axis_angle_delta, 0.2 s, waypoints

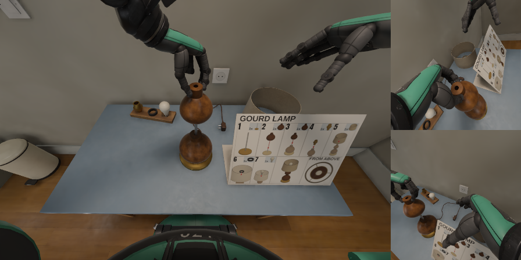R 422 -240 414, -11 57 -82, 99 17 -1, 96, tips 15 -12 123, 21 106 124, 4 106 125, -13 107 122, -28 104 102. L 426 0 369, -18 -18 -97, -71 71 0, 27, tips 15 -24 124, 24 -66 126, 6 -66 126, -10 -43 56, -22 -42 51. Base. Head 0 45. Camera 135 0 567, 61 0 -79, 0 -100 0

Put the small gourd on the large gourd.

right position: 0.0 0.0 0.0; thumb: 0.0 0.0 0.0
left position: 0.0 0.0 -3.5; rotation: -0.87 -0.49 -0.03 0.1; gripper: 1.3; thumb: 0.3 -2.9 -0.9; index: -0.2 1.6 -0.5; middle: 0.0 1.3 -0.5; ring: 0.0 0.0 0.0; little: 0.0 0.0 0.0
base: 0.0 0.0 0.0
